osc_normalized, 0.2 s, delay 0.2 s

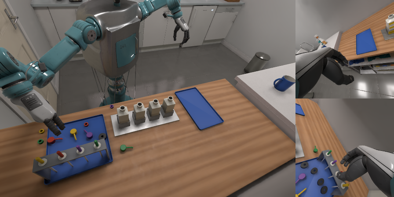R 362 -629 273, 0 2 -100, 99 -12 0, 28, tips 15 23 125, 24 65 125, 6 68 126. L 402 238 278, 0 0 -100, -100 1 0, 46, tips 15 -16 124, 23 -77 125, 6 -77 126. Base. Camera 719 -676 710, -32 59 -75, 82 57 10

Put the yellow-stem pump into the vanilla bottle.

[-0.007, -0.197, -0.126, -0.006, -0.009, -0.035, 0.68, 0.000, 0.035, -0.006, 0.000, -0.022, -0.006, 0.000, -0.014, -0.006, 0.000, 0.000, 0.000, 0.000, 0.000, 0.000, 0.06, 0.000, 0.000, 0.000, 0.000, 0.000, 0.000, 0.000, 0.000, 0.000, 0.000, 0.000, 0.000]
